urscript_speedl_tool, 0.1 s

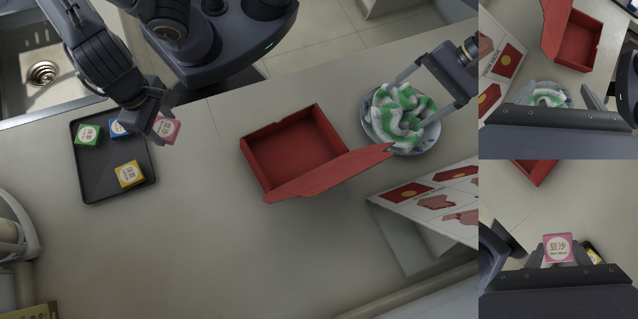R -165 622 306, 21 98 -6, -27 0 -96, 55. L 358 567 339, -47 86 -19, -62 -17 77, 92. Base. Camera 748, 0 94 35, 100 0 0

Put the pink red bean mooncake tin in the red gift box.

speedl(in_tool([0.235, -0.134, 0.027, -0.21, 0.00, 0.77]), a=5) # right
rq_move(138) # right
speedl(in_tool([0.000, 0.000, 0.000, 0.00, 0.00, 0.00]), a=5) # left
rq_move(42) # left
set_base([0.000, 0.000, 0.00])
